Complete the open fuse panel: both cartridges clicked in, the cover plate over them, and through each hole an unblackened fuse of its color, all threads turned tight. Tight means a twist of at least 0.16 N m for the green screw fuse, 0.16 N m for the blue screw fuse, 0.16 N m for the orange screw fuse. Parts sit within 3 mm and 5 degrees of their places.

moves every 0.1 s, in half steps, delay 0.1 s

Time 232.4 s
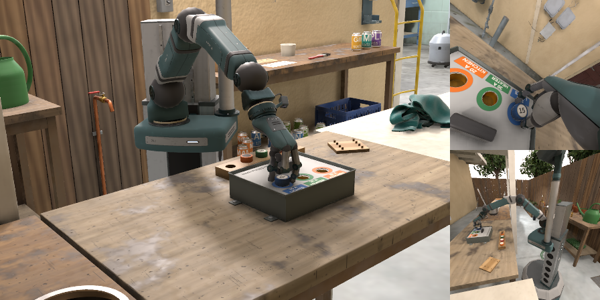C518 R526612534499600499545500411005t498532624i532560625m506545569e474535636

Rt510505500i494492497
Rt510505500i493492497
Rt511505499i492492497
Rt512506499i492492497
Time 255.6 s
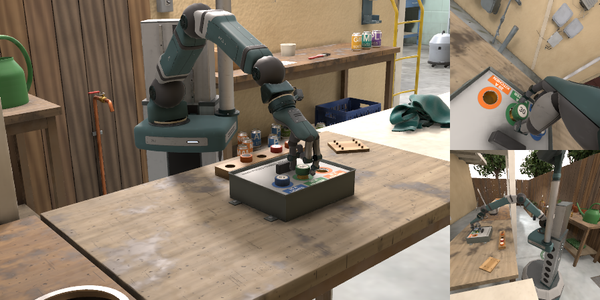C518 R539610545499600499553500415021t505521625i527569626m507544570e478533641

Rt504512499i497489498
Rt509513499i493488497
Rt511508500
Ri494491497
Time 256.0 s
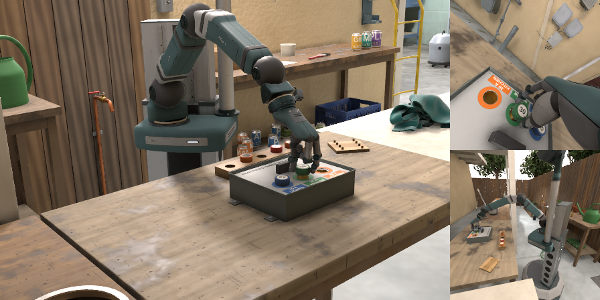C518 R539610545499600499553500415008t500530625i531561626m507544570e478533641

Rt511507499i494491497
Rt512507498i493492496
Rt513508498i492492497
Rt513509498i491491497
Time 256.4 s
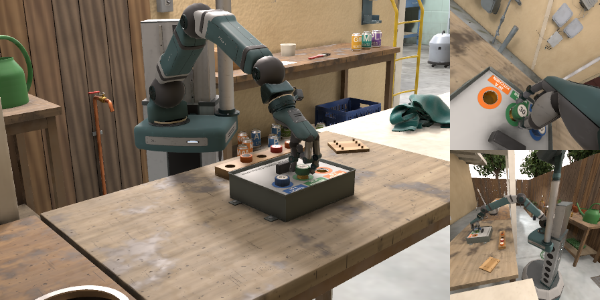C518 R539610545499600499553500415011t503528625i528563626m507544570e478533641

Rt513510498i492490497
Rt512511497i493489497
Rt510512497
Rt505500500i497500500
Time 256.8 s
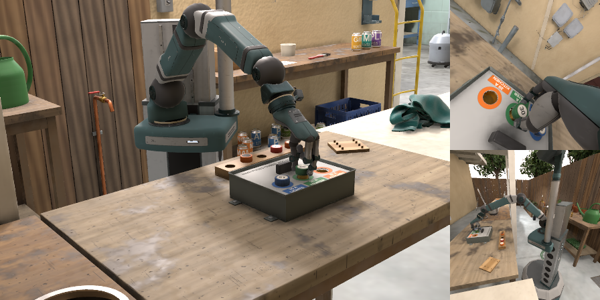C518 R539610545499600499553500415017t512524625i517567626m507544570e478533641

Rt503497500i499503500
Rt502495500i500504500
Rt497497499i503503499
Rt489499499i510500499
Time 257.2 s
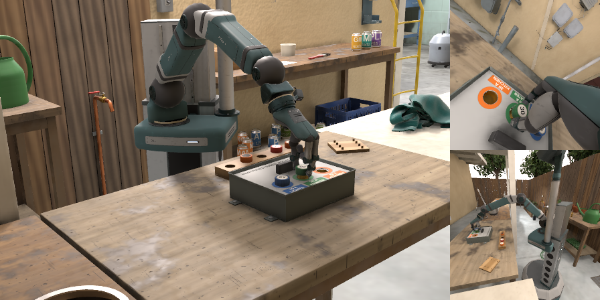C518 R539610545499600499553500415021t517521625i514570626m507544570e478533641

Rt483504500i516496500
Rt483507500i516493500
Rt491509500i509492500
Rt500511500i500490499
